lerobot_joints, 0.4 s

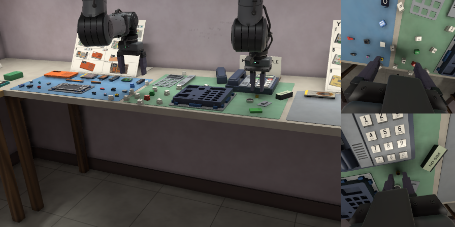R joints -8 1 -9 93 8 -85 1, 375 -200 37, 0 0 -100, 0 -100 0, 25. L joints -25 -9 17 118 -14 -91 -5, 271 302 102, 0 0 -100, 0 -100 0, 94. Torso joints 575. Base. Camera -986 -480 494, 83 41 -38, 42 -91 -6
{"right_j1.pos": -8.2, "right_j2.pos": 0.8, "right_j3.pos": -9.1, "right_j4.pos": 92.7, "right_j5.pos": 8.0, "right_j6.pos": -84.6, "right_j7.pos": 1.1, "right_grip.pos": 27, "left_j1.pos": -25.2, "left_j2.pos": -8.6, "left_j3.pos": 16.8, "left_j4.pos": 117.8, "left_j5.pos": -14.2, "left_j6.pos": -91.3, "left_j7.pos": -4.7, "left_grip.pos": 100, "t1.pos": 574.9, "forward.pos": 0.0, "left.pos": 0.0, "turn_left.pos": 0.0}

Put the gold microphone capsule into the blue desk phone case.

{"right_j1.pos": -8.1, "right_j2.pos": 0.7, "right_j3.pos": -9.0, "right_j4.pos": 92.2, "right_j5.pos": 7.9, "right_j6.pos": -84.2, "right_j7.pos": 1.1, "right_grip.pos": 27, "left_j1.pos": -25.2, "left_j2.pos": -8.3, "left_j3.pos": 16.5, "left_j4.pos": 117.7, "left_j5.pos": -14.1, "left_j6.pos": -91.3, "left_j7.pos": -4.3, "left_grip.pos": 100, "t1.pos": 574.9, "forward.pos": -0.1, "left.pos": 0.1, "turn_left.pos": 0.0}
